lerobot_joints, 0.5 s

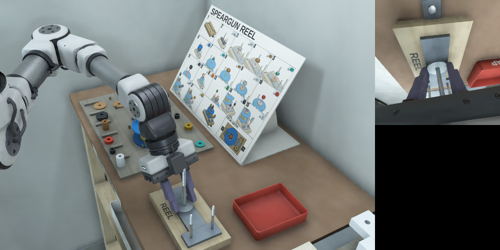R joints -53 92 89 142 89 62 3, 535 -192 902, 3 -44 -90, 100 -3 5, 34. Torso joints 614. Base. Camera 191 -638 1503, 51 64 -58, 78 -62 0
{"j1.pos": -52.8, "j2.pos": 92.4, "j3.pos": 89.1, "j4.pos": 141.6, "j5.pos": 89.1, "j6.pos": 62.5, "j7.pos": 3.2, "grip.pos": 31, "t1.pos": 613.8, "forward.pos": 0.0, "left.pos": 0.0, "turn_left.pos": 0.0}

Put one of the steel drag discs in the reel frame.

{"j1.pos": -52.9, "j2.pos": 92.2, "j3.pos": 89.7, "j4.pos": 141.6, "j5.pos": 89.6, "j6.pos": 62.3, "j7.pos": 3.3, "grip.pos": 40, "t1.pos": 613.8, "forward.pos": 0.0, "left.pos": 0.0, "turn_left.pos": 0.0}
